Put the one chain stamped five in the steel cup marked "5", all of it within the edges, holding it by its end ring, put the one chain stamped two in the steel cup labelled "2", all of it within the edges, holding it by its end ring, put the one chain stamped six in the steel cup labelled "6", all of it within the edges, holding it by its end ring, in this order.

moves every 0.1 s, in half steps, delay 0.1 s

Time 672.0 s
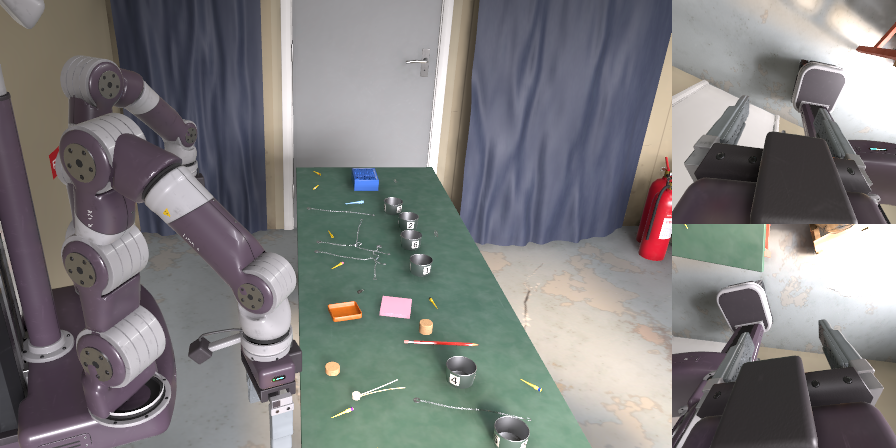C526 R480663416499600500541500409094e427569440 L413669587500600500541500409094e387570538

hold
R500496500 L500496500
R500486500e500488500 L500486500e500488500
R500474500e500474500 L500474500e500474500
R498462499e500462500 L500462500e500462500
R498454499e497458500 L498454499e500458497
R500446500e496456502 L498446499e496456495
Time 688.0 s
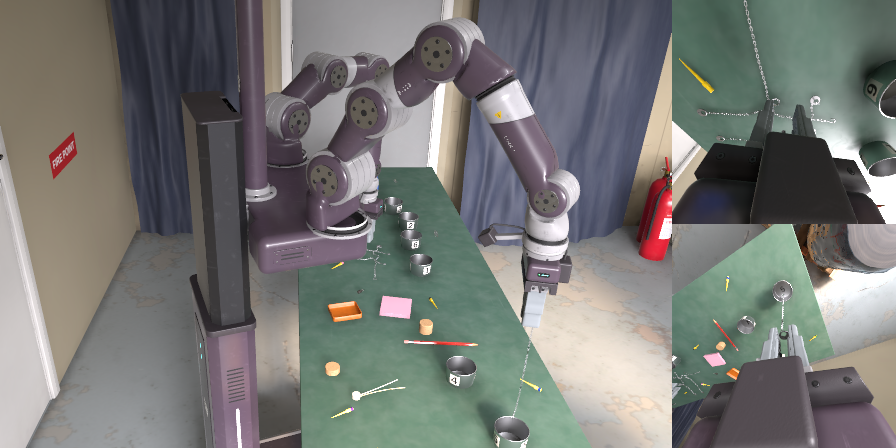C526 R585650465500600500480500402014e545543493 L525715662500600500591500460029e522588660

hold
hold
hold
hold
R497498501
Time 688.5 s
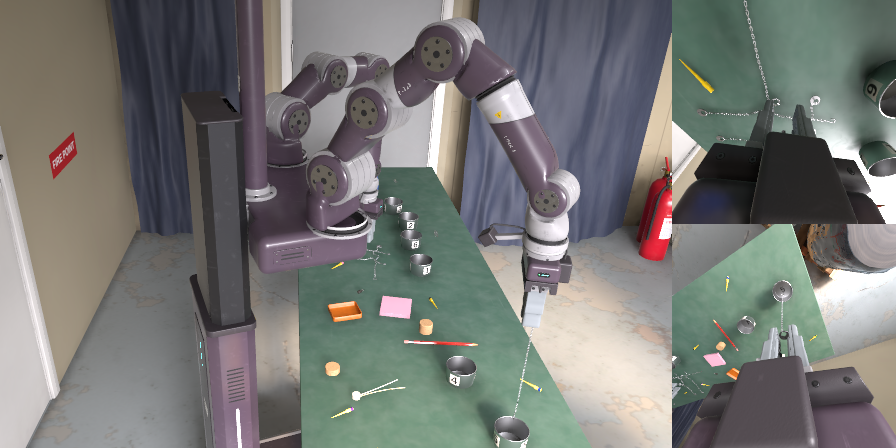C526 R585650465500600500480500402014e545543493 L525715662500600500591500460029e522588660

hold
hold
hold
hold
hold
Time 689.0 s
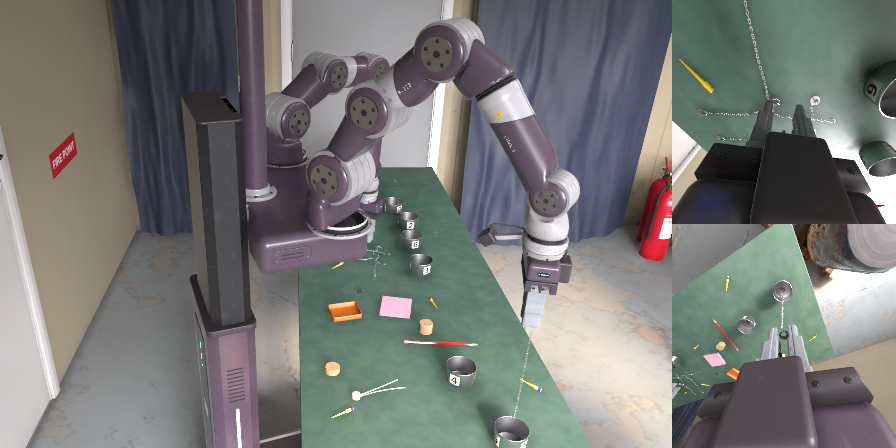C526 R585650465500600500480500402014e545543493 L525715662500600500591500460029e522588660

hold
hold
hold
hold
R497512501
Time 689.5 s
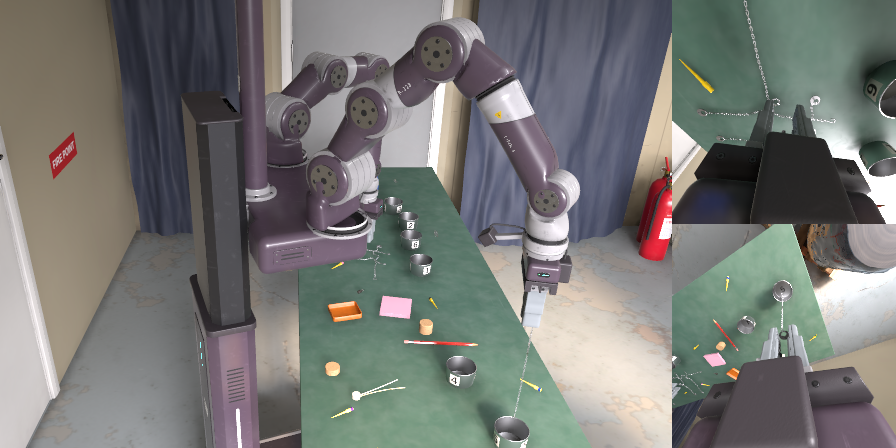C526 R585650465500600500480500402014e545543493 L525715662500600500591500460029e522588660

R497526501
R497540501
R497548501
R496546502
R496538502
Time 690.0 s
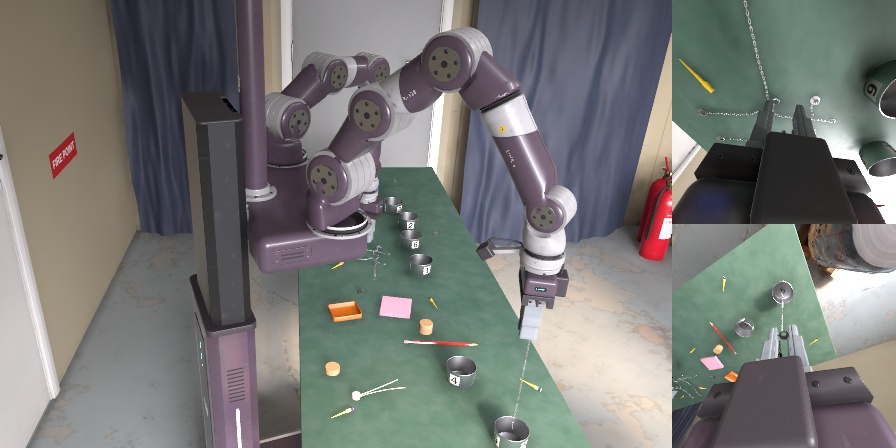C526 R585658465500600501480500402014e548547490 L525715662500600500591500460029e522588660

R496528502
R496522502
R497520501
R498524499
R498540499
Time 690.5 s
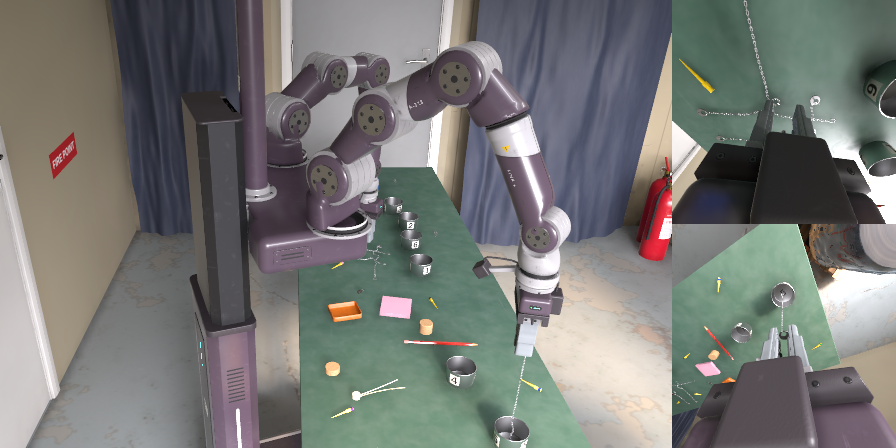C526 R585666466500600500480500402014e552551488 L525715662500600500591500460029e522588660

R500556500
R500574500
R504588498498500499500
R503598499
R503600499
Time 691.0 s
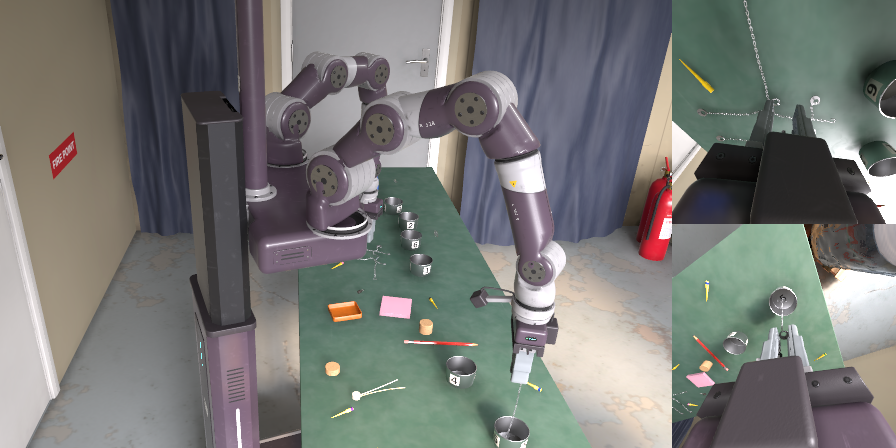C526 R585683466499600501480500402014e559563483 L525715662500600500591500460029e522588660

R503598499
R503592499
R500576500
R500560500
R497542501
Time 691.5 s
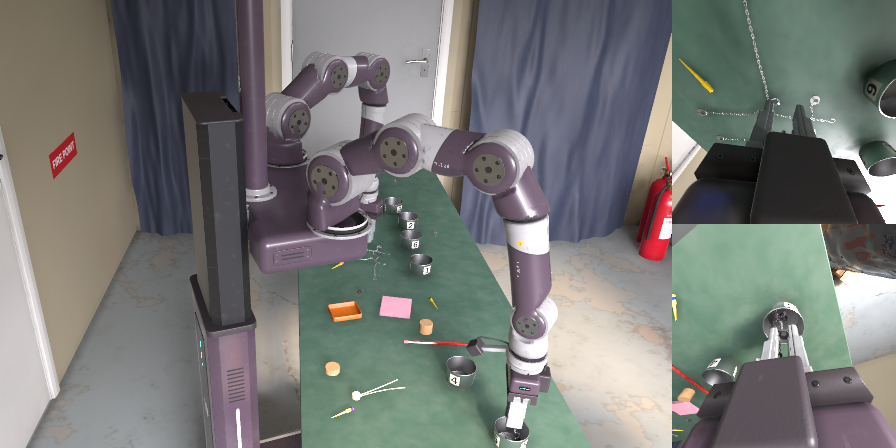C526 R586708465499600500480500402014e567584479 L525715662500600500591500460029e522588660

R497528501
R497516501
R500510500
R500504500
hold
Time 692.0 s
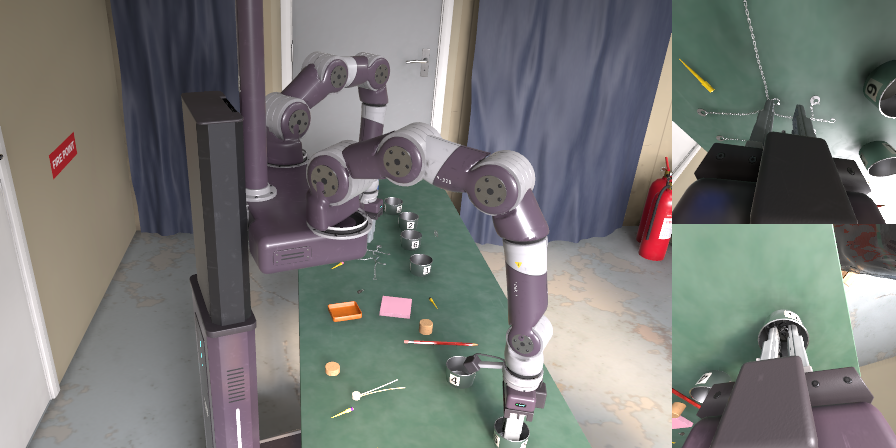C526 R586716465500600500480500402014e568592478 L525715662500600500591500460029e522588660

R497498501
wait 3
R498498499500500500510
R497498501500500500505
hold
hold
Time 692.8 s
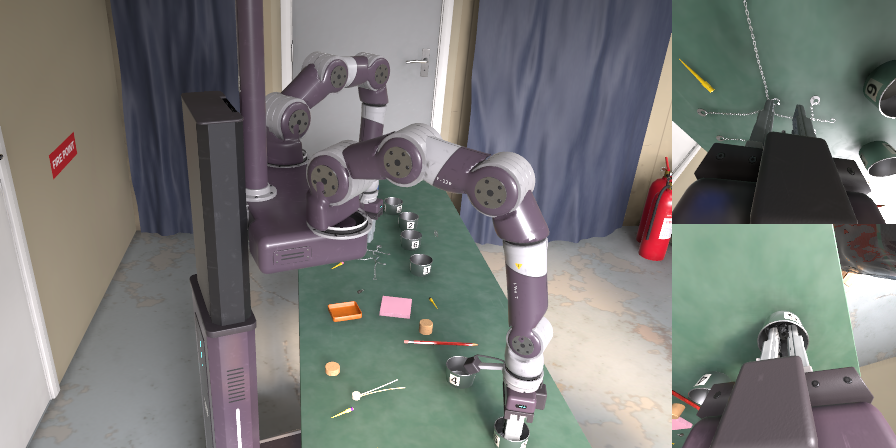C526 R586716465500600500480500402014e568592478 L525715662500600500591500460029e522588660

R500498500
hold
hold
hold
R497488501 L496494502500498500500
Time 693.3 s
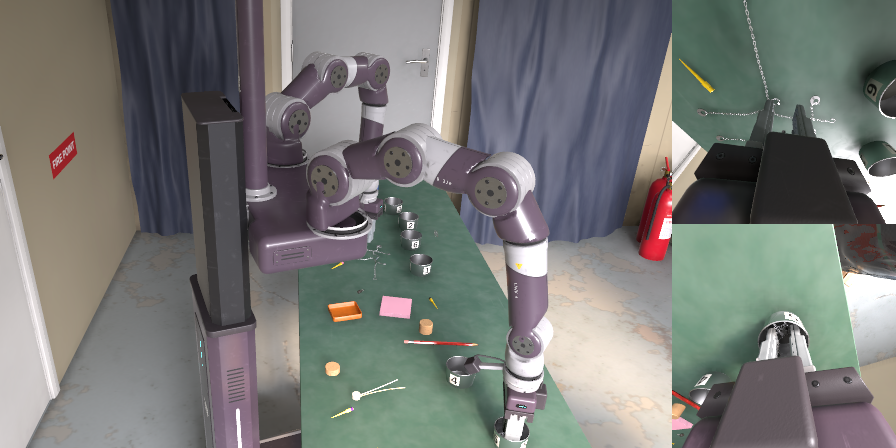C526 R586716465500600500480500402019e568592478 L525715662500600500591500460029e522588660

R497476501 L494486506500494500500
R497452501 L486468517500488500500
R496430502 L477454528500478500500
R497414501 L467454538500470500500
R497410501500500500540 L460462546500464500500
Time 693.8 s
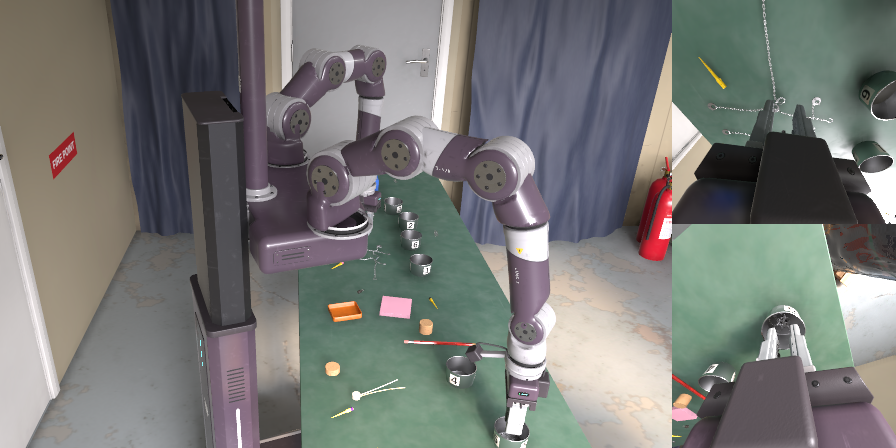C526 R586707465500600500480500402019e566584479 L523709665500600500595500468029e519582661

R497412501500500500540 L459478547498462499500
R496420502502500501540 L459492547500460500500
R499442502502500501535e488468507 L459500547500460500500e458504527
R499466502 L459500547500460500500e459502526
R498484499 L459500547500460500500e459504526
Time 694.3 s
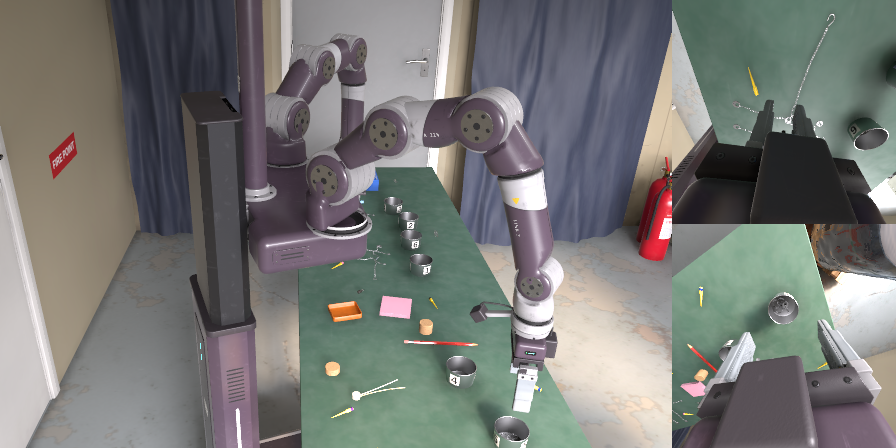C526 R586687466501600500480500402094e561566483 L513704678500600500600500502029e506578668

L458498549502460501500e460504524
L458500549502460501500
L460498550502462501500
L460498550500462500500
L460498550500460500500
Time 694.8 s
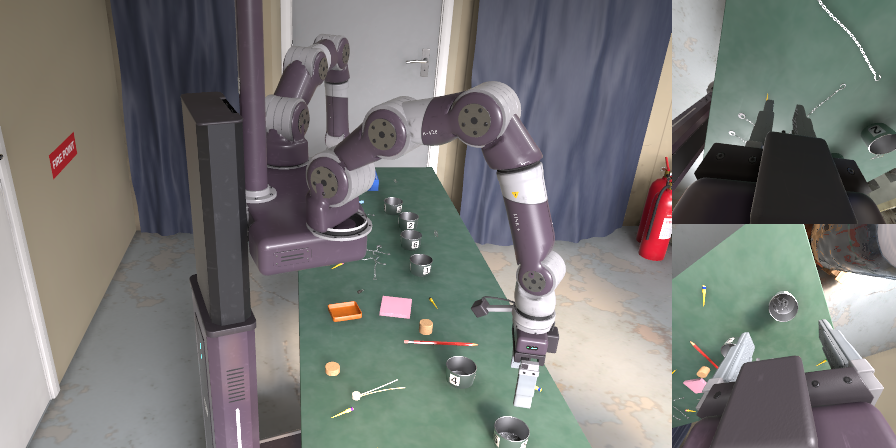C526 R586685465500600500480500402094e560565483 L502704691500600500593500538029e496579674

L458500549500460500500
L459500547502460501500
L461498548502462501500
L460498550502462501500
L460498550500460500500
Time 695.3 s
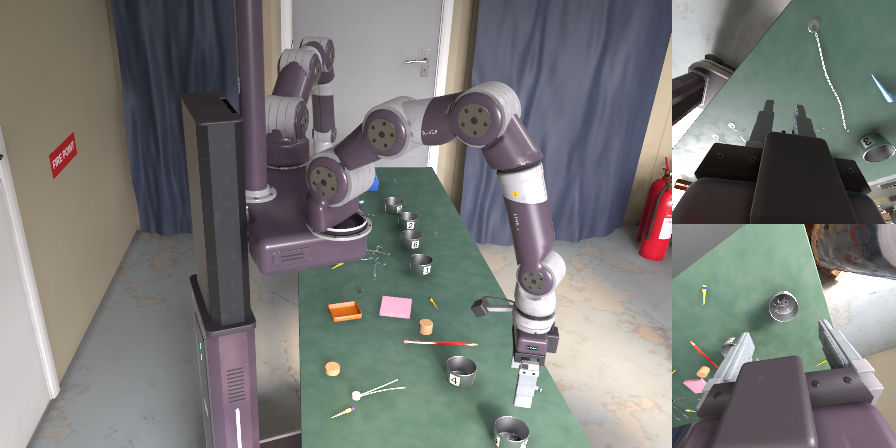C526 R586685465500600500480500402094e560565483 L492704704500600500573500568029e486582679

L460498550500460500500
L461498548502462501500
L461500548502462501500
L461506548500460500500
L461516548500462500500
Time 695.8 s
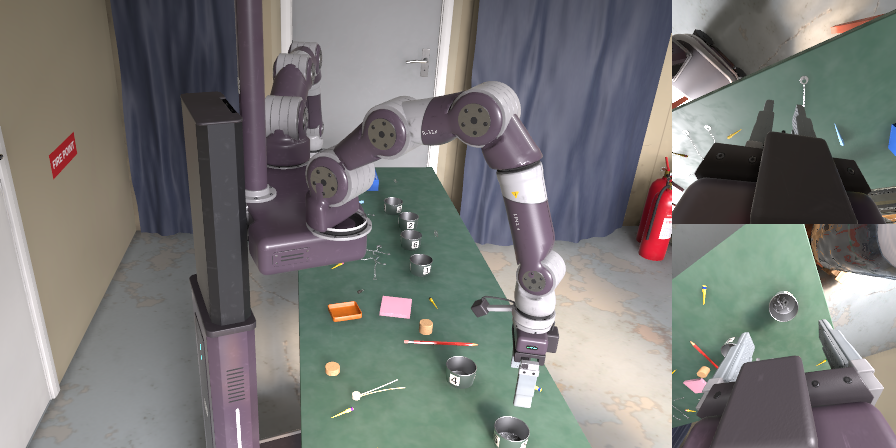C526 R586685465500600500480500402094e560565483 L481704717500600500545500590029e478586683

L465536542502466501500
L472550532502474501500
L481542521502484501500
L491526511503492499500
R498500499 L498512503503496499500
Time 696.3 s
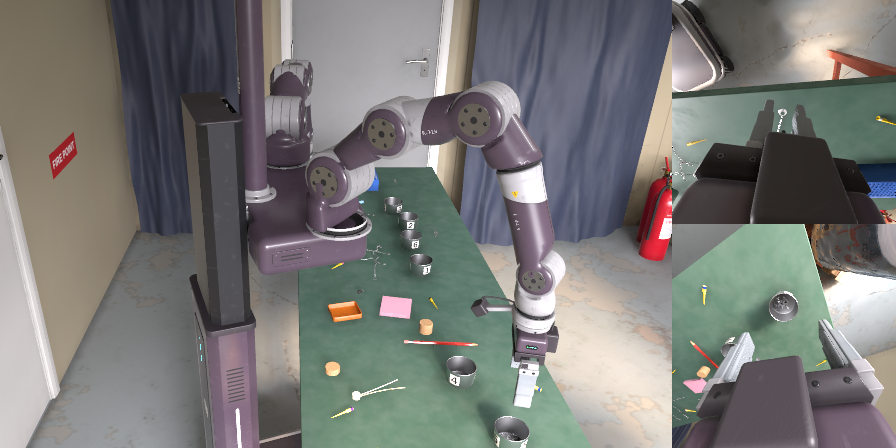C526 R586685466500600500480500402094e560565483 L473713727500600499519501598029e472599686

hold
hold
hold
L507502497500500500493
L515506496
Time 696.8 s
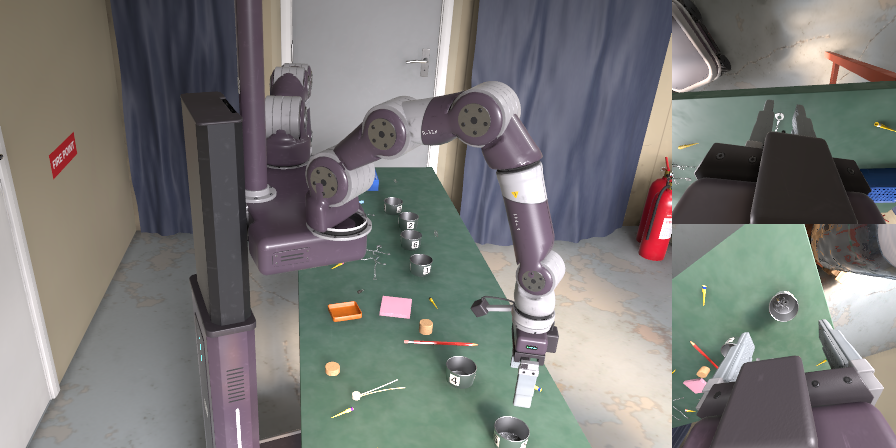C526 R586685466500600500480500402094e560565483 L473715728500600500517500599029e472601686

L519508493
L520508492
L522508493
L519508493
L509512497
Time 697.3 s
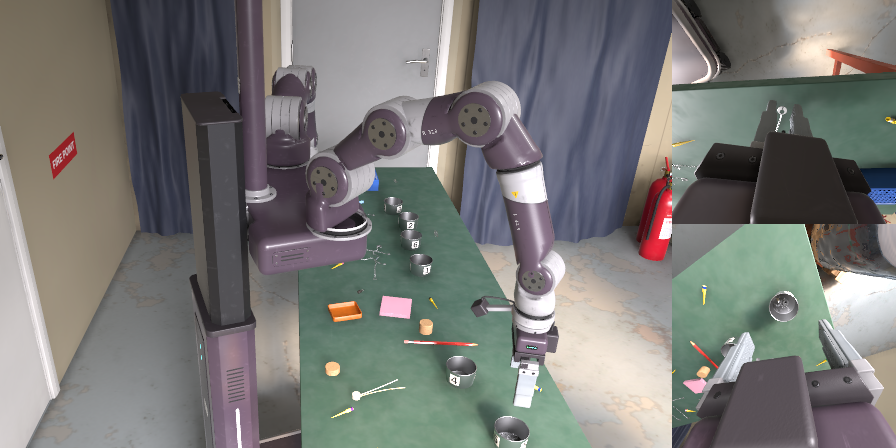C526 R586685466500600500480500402094e560565483 L478717726500600500517500599022e476603686

L503516499
L500514500
L498510499
hold
L498504499
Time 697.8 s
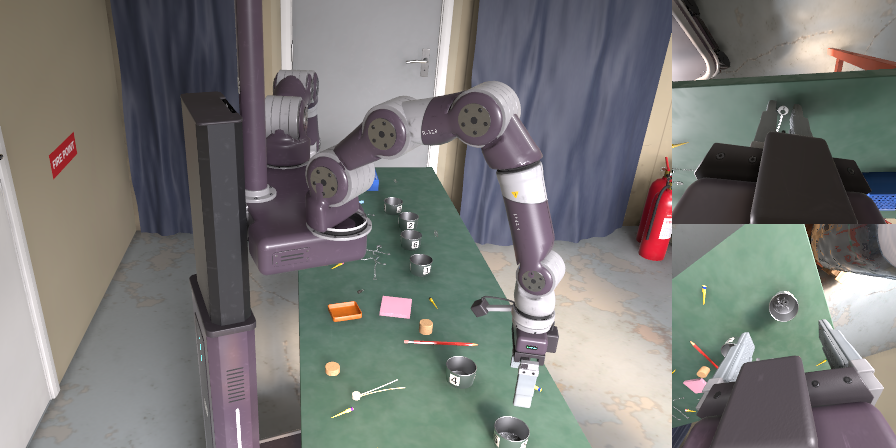C526 R586685466500600500480500402094e560565483 L480720726500600500517500599022e477606686

hold
hold
L498502499500502500497
L498500499
L498498499
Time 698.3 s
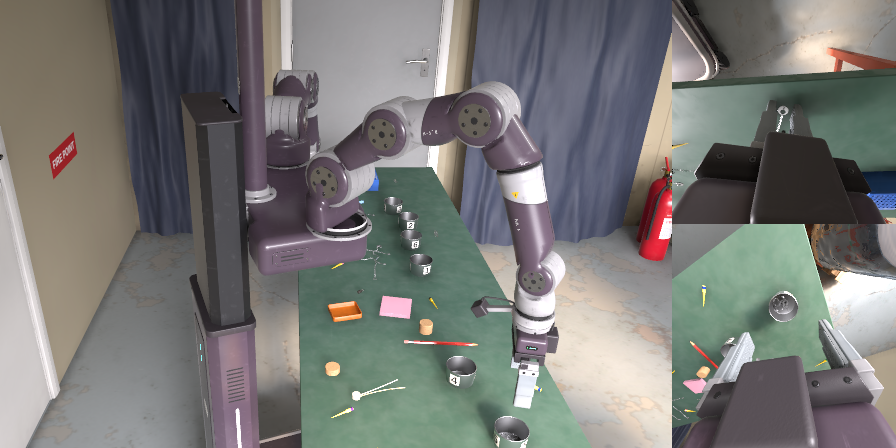C526 R586685465500600500480500402094e560565483 L480720726500600501517499598019e477606686

L498498499500500500497
hold
L498498499500500500497
hold
L498498499500500500497
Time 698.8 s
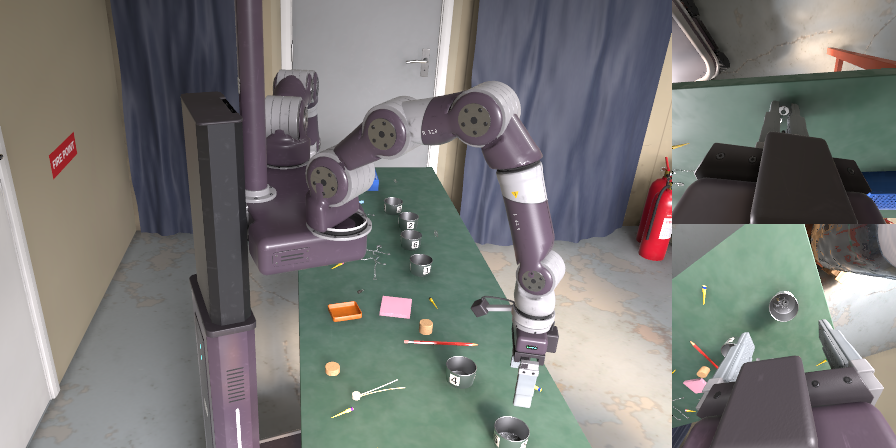C526 R586685466500600500480500402094e560565483 L480720726500600500518500598015e477605686

L501494498
L517474497
L536452493501500503496
L555440489501500506509
L572436485500500507500
L580434484502500508500
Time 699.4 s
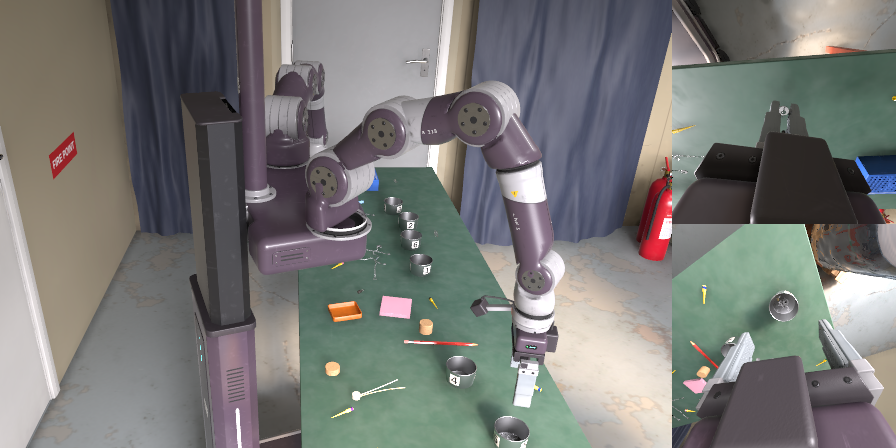C526 R586685466500600500480500402094e560565483 L487712725498600501517499598014e482597685

L582432485502500508500
L582432485502500508500
L582430485503500507500
L578426487
L574424486503500499500
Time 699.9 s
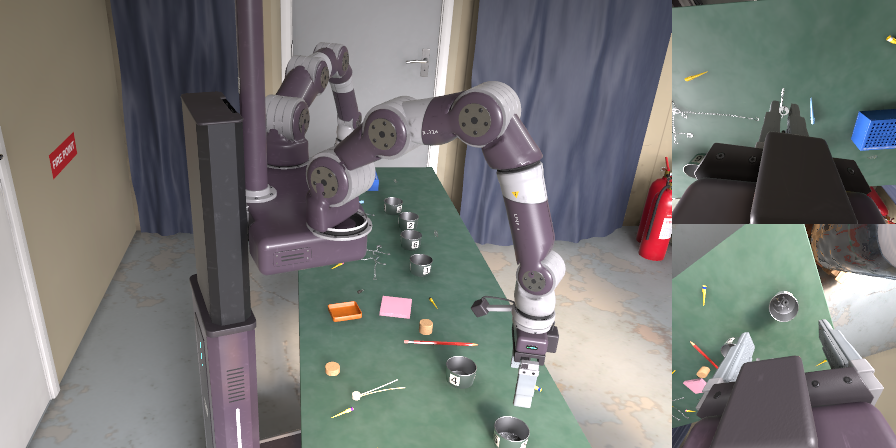C526 R586685466500600500480500402094e560565483 L509695721490599504517498598015e498584678

L571420487503500499500
L569416486506500499500
L563412489507500497500
L553408489507500497500
L548406486506500499500
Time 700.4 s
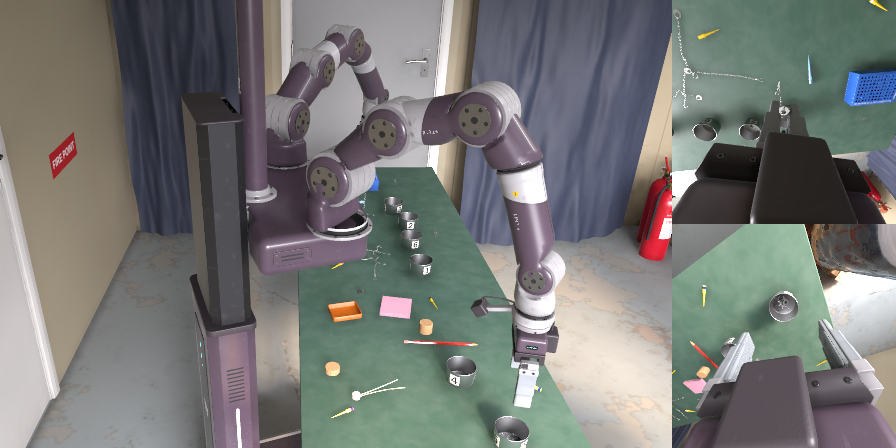C526 R586685466500600500480500402094e560565483 L527674718491599509518493598015e506570668

L545406479504500501500
L542416473
L542430465
L548460457496500499500
L552484450
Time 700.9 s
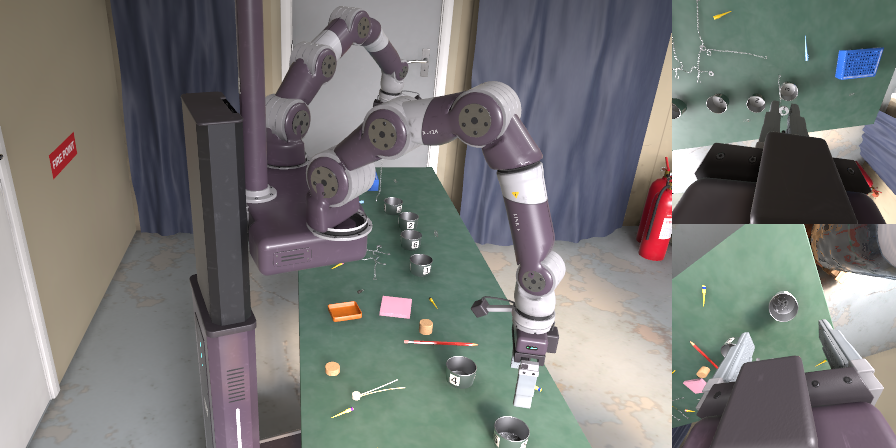C526 R586685465500600500480500402094e560565483 L540652712491599513517489598015e509558658

L554498447496500499500
L553500449
L547500454497500501500
L537498462
L526498472
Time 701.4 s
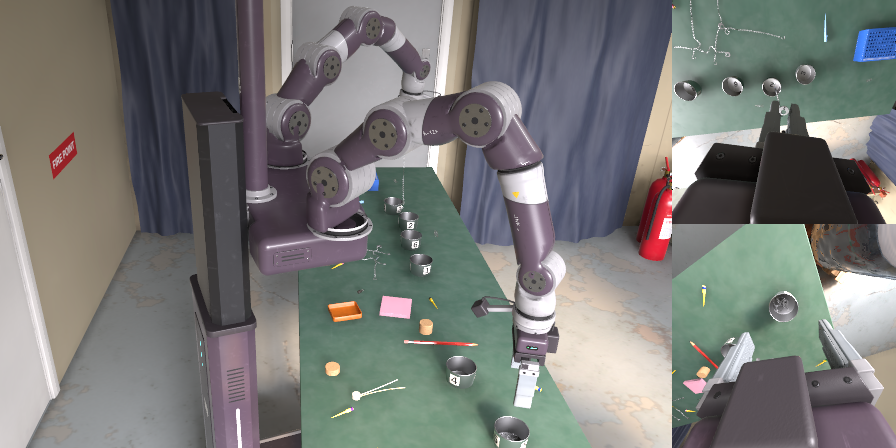C526 R586685465500600500480500402094e560565483 L554650699491599510518492598015e516558651

L518498481
L509500489
hold
hold
hold
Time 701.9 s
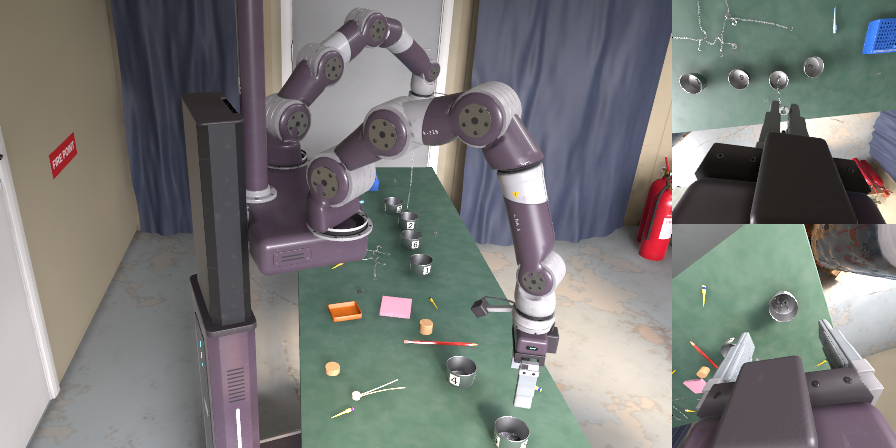C526 R586685465500600500480500402094e560565483 L559650694491599509518492598015e518559649

hold
hold
hold
L494498501
hold
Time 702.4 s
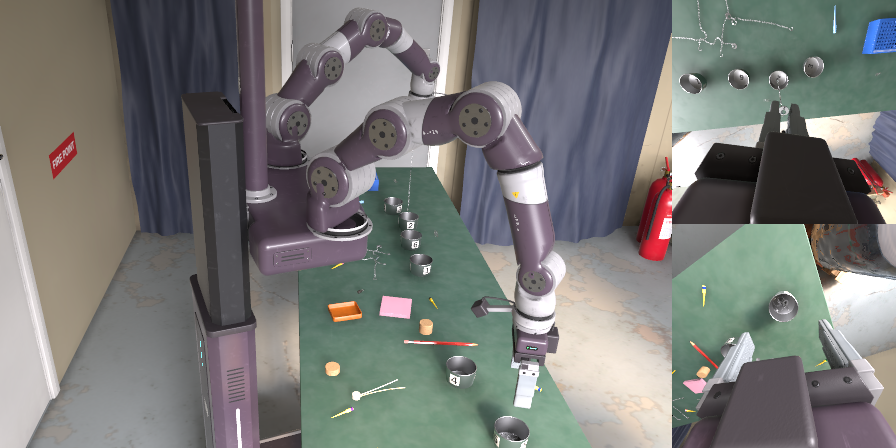C526 R586685465500600500480500402094e560565483 L559650694491599509518492598015e518559649

hold
hold
hold
hold
hold
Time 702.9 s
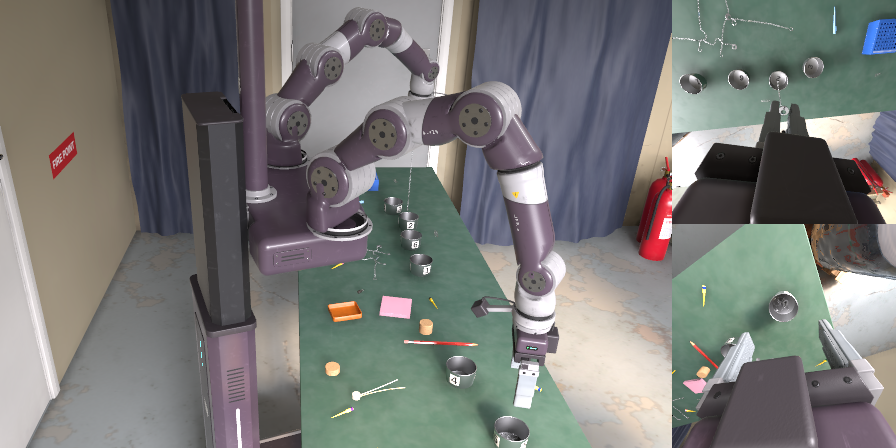C526 R586685465500600500480500402094e560565483 L558650694491599509518492598015e518559649

hold
hold
hold
hold
L502512501
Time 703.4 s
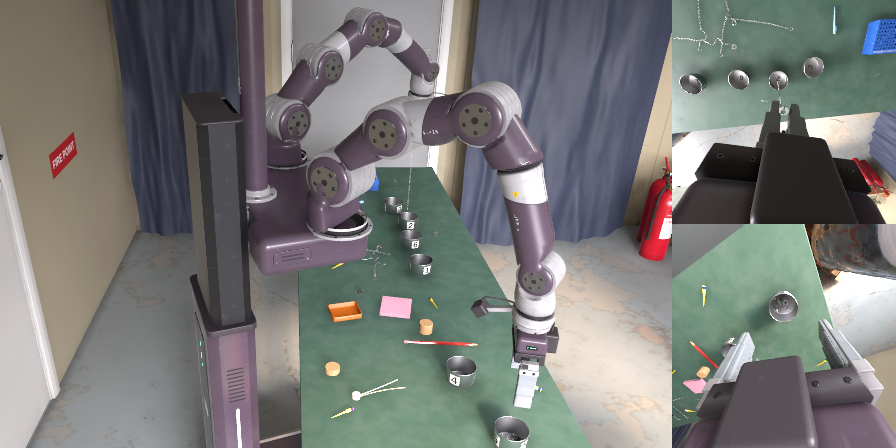C526 R586685465500600500480500402094e560565483 L558650694491599509518492598015e518559649

L503528502
L503544502501500498500
L503550502
L503546502
L502536504
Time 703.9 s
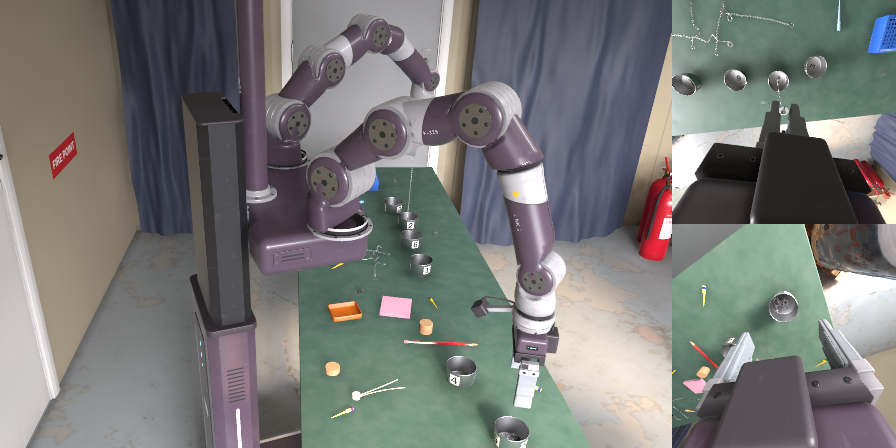C526 R586685465500600500480500402094e560565483 L560658695491599510517492598015e520563651

L501528503
L502522501
L502522501500500500500
L499526502
L499538502497500501500
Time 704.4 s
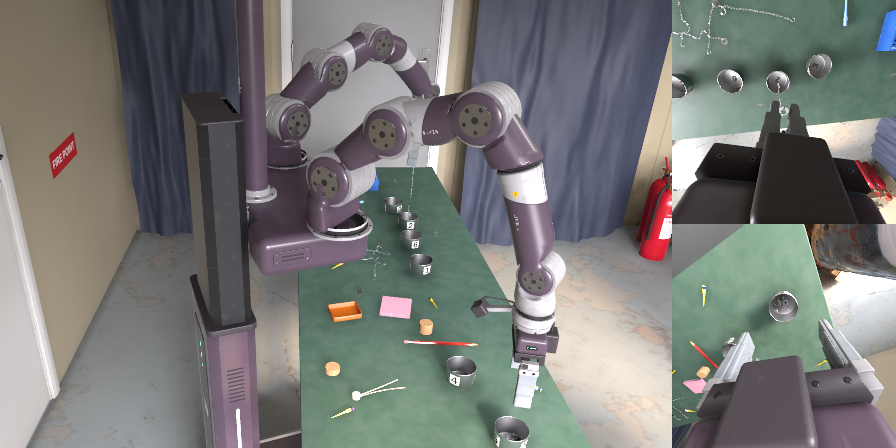C526 R586685465500600500480500402094e560565483 L561666695491599510518492598015e523569653

L498554499
L502574501496500499500
L503590502496500499500
L504600501494500498500
L503602499495500497500
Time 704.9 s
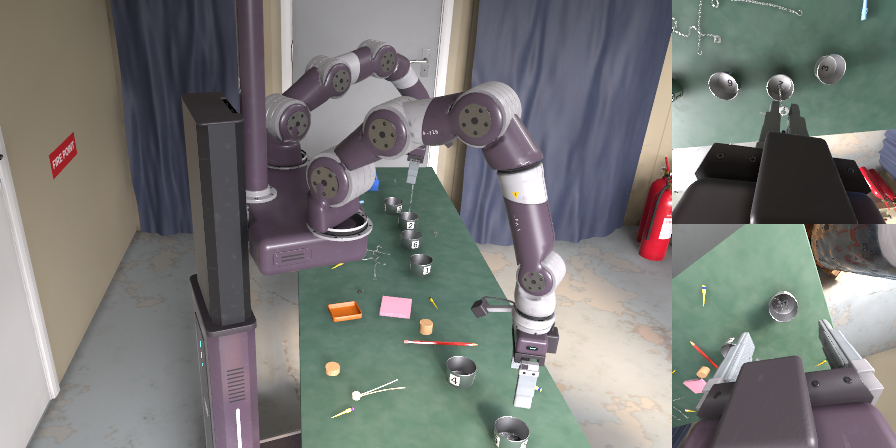C526 R586685465500600500480500402094e560565483 L561683695490599506517496598015e527581657

L503598499494500494500
L502592501495500489500
L500578500496500488500
L500562500499500487500
L500542500499500490500
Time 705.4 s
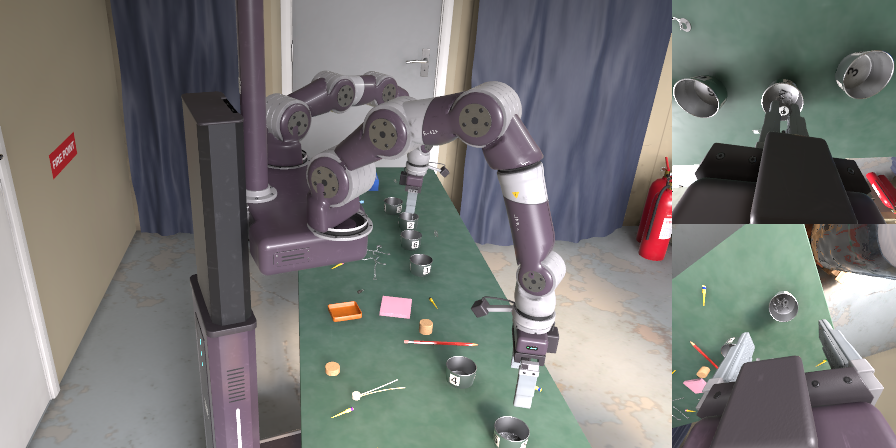C526 R586685466500600500480500402094e560565483 L562708695495600501517500599015e528602661

L497530501
L499518502501500496500
L498512499
L498504499
hold
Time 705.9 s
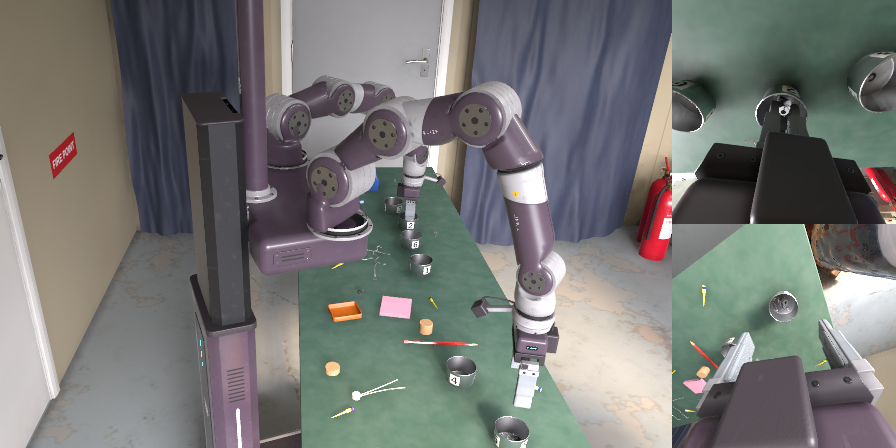C526 R586685465500600500480500402094e560565483 L562716695500600501517499599015e527608662

hold
hold
L497498501500500500510
L497498501500500500505
hold
hold
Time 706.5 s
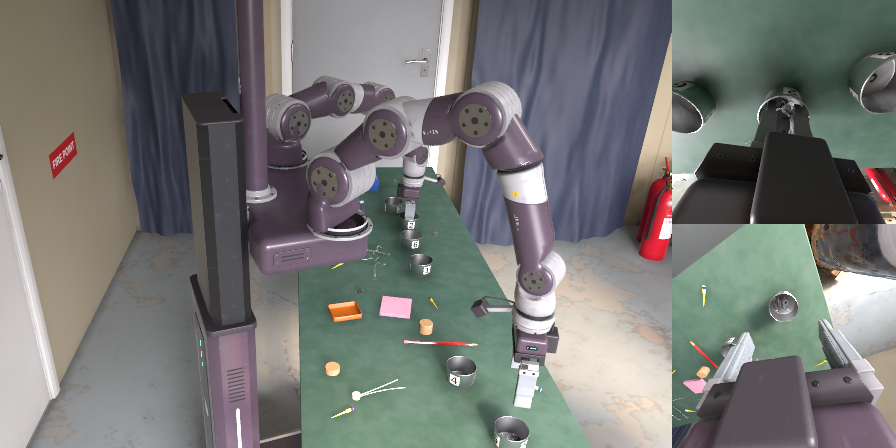C526 R586685465500600500480500402094e560565483 L562716695500600501517499599020e527608662

hold
hold
L498492499
L498484499
L498466499
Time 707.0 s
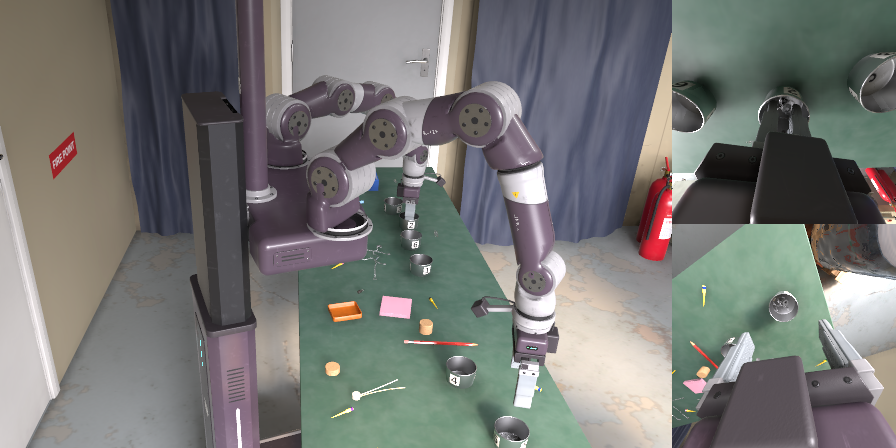C526 R586685466500600500480500402094e560565483 L562715695500600501517499599020e527608662

L497450501
L496448499
L491458496
L476476489
L458488484497502501500
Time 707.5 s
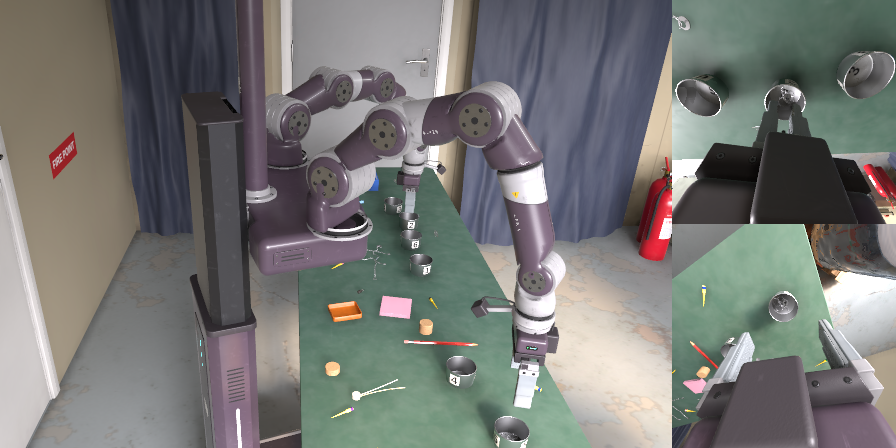C526 R586685465500600500480500402094e560565483 L561704695500600501517499599020e527597661

L436496474497504501500
L418498468500504500509
Re502500501 L407500463500504500500e473452508
L404498460
L404498460499504502500
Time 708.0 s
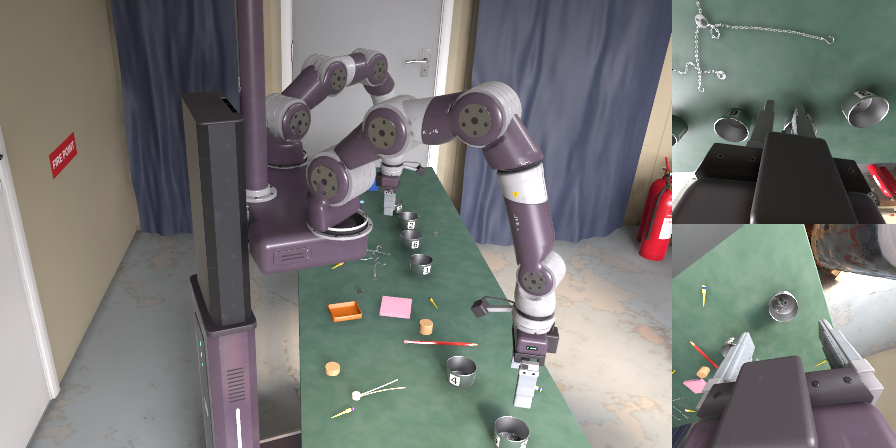C526 R586685465500600500480500402094e560565483 L543704687501600501520499598029e521586662

L404500460499504502500
L405500459499504502500
L405500459499504502500
L404500460500504500500
Re499500502 L404500460500504500500e457490525
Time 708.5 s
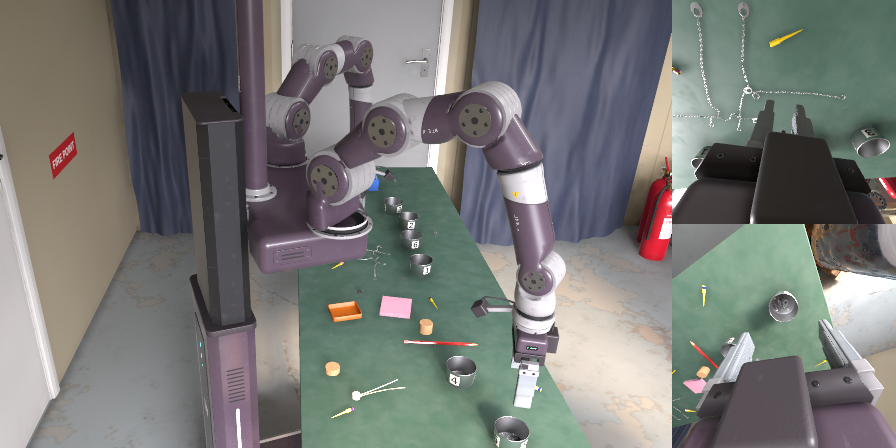C526 R586685465500600500480500402094e560565483 L518704676500600501524499597029e511578665

L406508461497504501500
L409518464499504502500
L421538467
L436550474500502500500
L456544483
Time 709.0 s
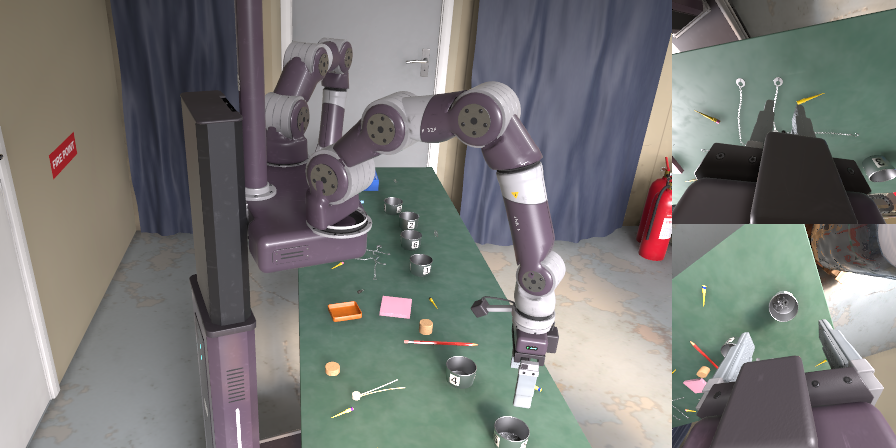C526 R586685465500600500480500402094e560565483 L495710667501600500527500596029e499581672

L477528492
L492512497
hold
hold
hold
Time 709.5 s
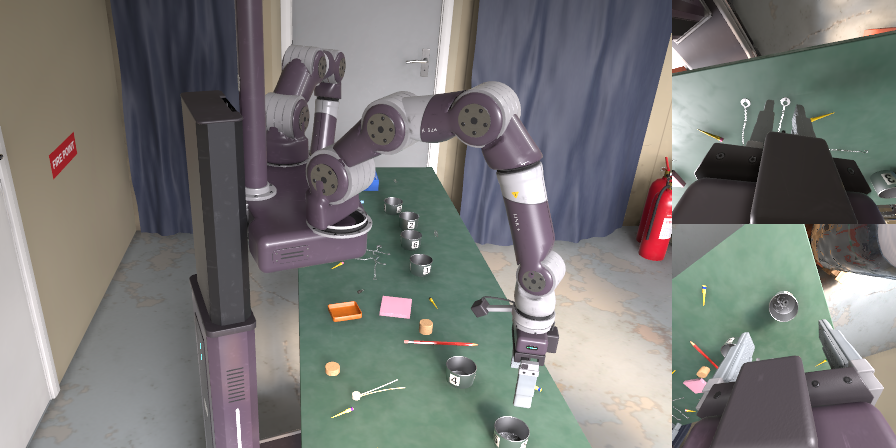C526 R586685466500600500480500402094e560565483 L491715665501600500527500596029e494588675

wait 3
L500500500
hold
hold
L498498499500502500500
hold
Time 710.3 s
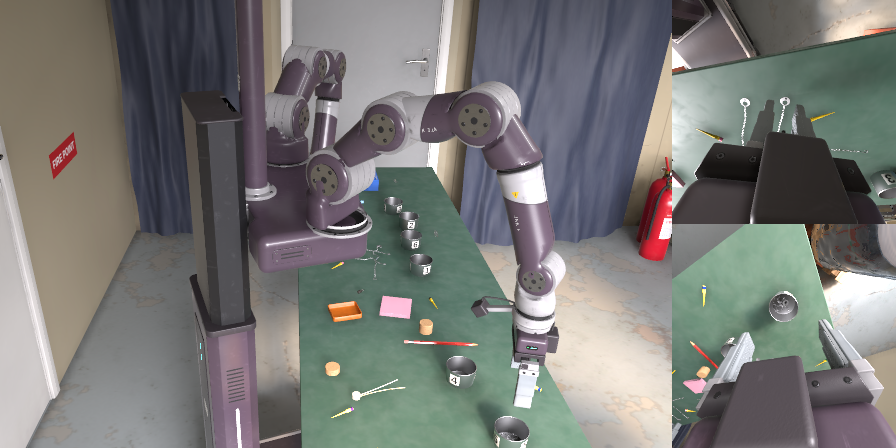C526 R586685466500600500480500402094e560565483 L491715665500600500527500596029e495589675

L497506501500500500497
L495518504
L494524506500500500497
L496522502
L497516501
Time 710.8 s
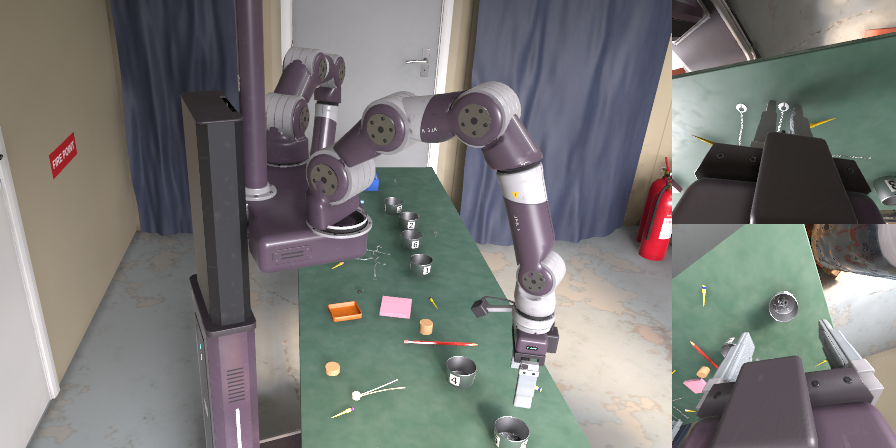C526 R586685466500600500480500402094e560565483 L491719666500600500528500596023e494592676

L498512499
L498508499
L498506499
hold
hold
